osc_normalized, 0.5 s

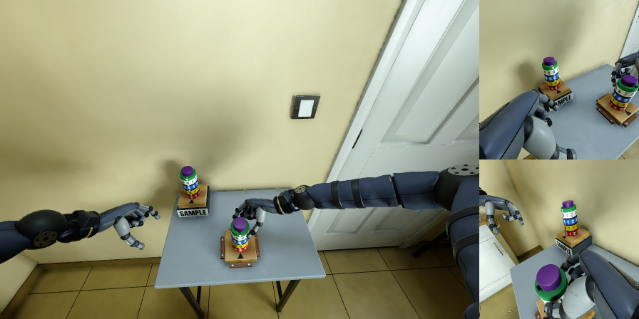R 450 -31 127, -46 58 -67, 78 62 0, 35, tips 15 11 124, 15 79 125, 7 45 63, -10 41 56, -22 41 51. L 423 241 185, -10 -49 -87, -98 21 0, 51, tips 15 -2 124, 15 -92 125, 6 -44 74, -10 -41 66, -21 -39 60. Base. Camera 135 -5 681, 76 -4 -64, -6 -100 0

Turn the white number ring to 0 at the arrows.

[-0.016, -0.008, -0.003, -0.002, 0.000, -0.529, 0.59, 0.000, 0.000, 0.000, 0.000, 0.000, 0.000, 0.000, 0.000, 0.000, -0.002, 0.008, -0.004, -0.003, 0.007, -0.007, 0.000, 0.000, 0.000, 0.000, 0.000, 0.000, -0.06, 0.000, 0.000, 0.000, 0.000, 0.000, 0.000, 0.000, 0.000, 0.000, 0.000, 0.000, 0.000, 0.000, 0.000, 0.000, 0.000, 0.000, 0.000]
